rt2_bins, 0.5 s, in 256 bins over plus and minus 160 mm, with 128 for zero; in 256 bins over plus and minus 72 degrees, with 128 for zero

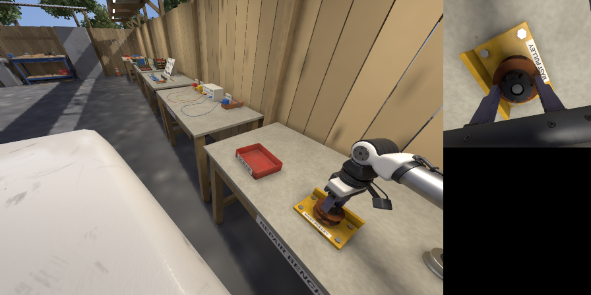R 698 -10 91, 0 -1 -100, -88 47 0, 56. Base. Camera 233 61 537, 58 56 -59, 69 -72 0

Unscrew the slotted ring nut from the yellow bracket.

0 128 128 128 128 127 24 125 128 128 128
